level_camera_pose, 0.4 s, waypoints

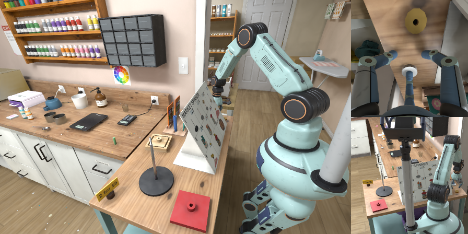R 253 585 1045, -3 100 1, -85 -2 -52, 59, tips 0 -38 147, 33 19 147, -32 18 146. Base. Camera 603, -2 49 87, 100 5 0
R563646511497600501415498448059t500500500i500500500m500500500 B500500500

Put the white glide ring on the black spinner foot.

R563646511497600501415498448061m498501500
